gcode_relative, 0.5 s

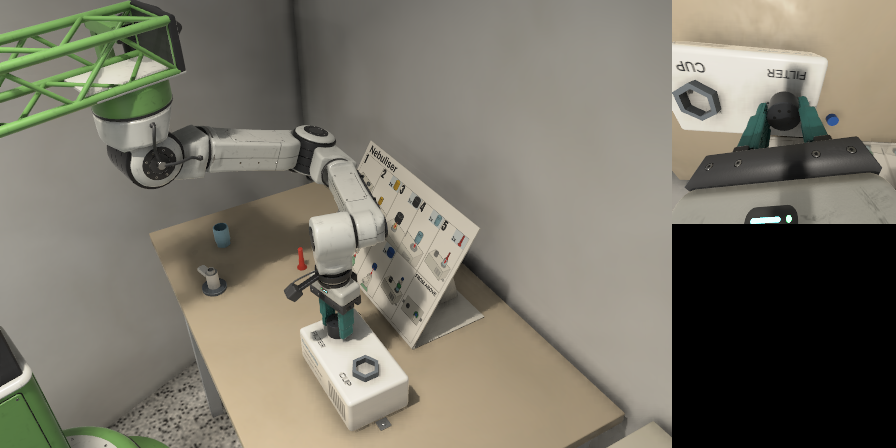R 491 -331 866, 0 -1 -100, 1 100 -1, 41. Base. Camera -74 -1001 1758, 53 61 -59, 73 -68 -5

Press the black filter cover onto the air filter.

G91 G1 X0.1 Y-0.1 Z5.9 A0.0 B0.0 C0.0 S31.0
